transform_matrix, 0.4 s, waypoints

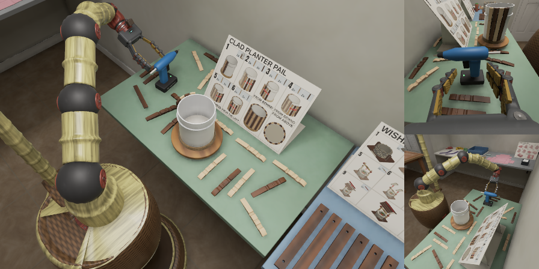R 583 356 119, 10 -86 -49, -99 -11 0, 80. Base. Camera 23 -472 1001, 40 38 -83, 69 -72 0
matrix: 0.053 -0.994 0.100 0.583 -0.490 -0.113 -0.864 0.356 0.870 -0.003 -0.493 0.119; gripper: 0.080
base: 0.000 0.000 0.000

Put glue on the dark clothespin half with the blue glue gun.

matrix: 0.060 -0.992 0.110 0.590 -0.488 -0.126 -0.864 0.297 0.871 -0.002 -0.492 0.085
